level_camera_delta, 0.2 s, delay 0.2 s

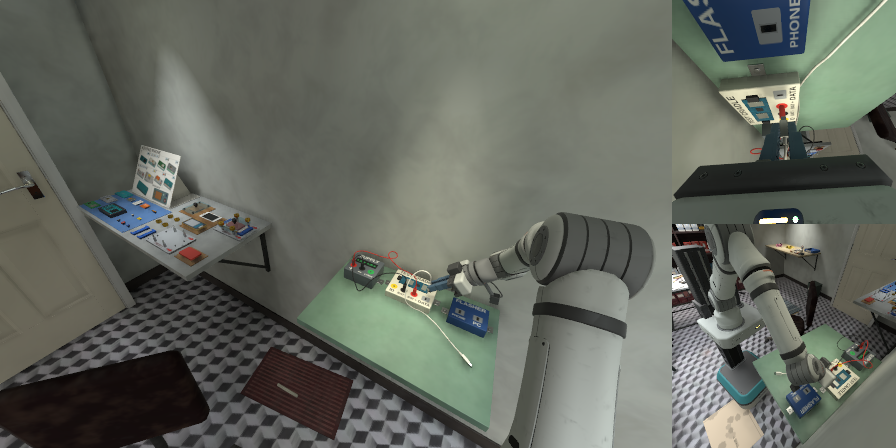R 318 597 593, -60 72 36, -53 -1 -85, 11. Base. Camera 696, 1 53 85, 100 -1 0

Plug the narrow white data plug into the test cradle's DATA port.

R498525504502500503489 B500500500
